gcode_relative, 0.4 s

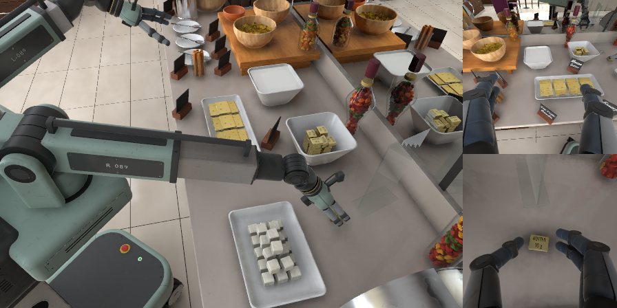R 463 -751 35, 37 -47 -80, -63 -76 15, 50, tips 0 -34 146, 12 33 147, -12 33 146. L 609 -45 332, 56 -64 -52, -77 -64 -5, 126, tips 0 75 145, 12 -74 147, -12 -74 147. Camera -137 -783 818, 58 37 -72, 54 -84 0

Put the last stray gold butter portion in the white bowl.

T1 G91 G1 X0.7 Y-0.2 Z-10.2 A0.0 B0.0 C0.0 S39.5
T1 M100 (thumb) 0.0 8.0 0.0
T1 M100 (index) 0.0 -5.7 -0.4
T1 M100 (middle) 0.0 -5.3 -0.4
T2 G91 G1 X-0.1 Y0.4 Z0.1
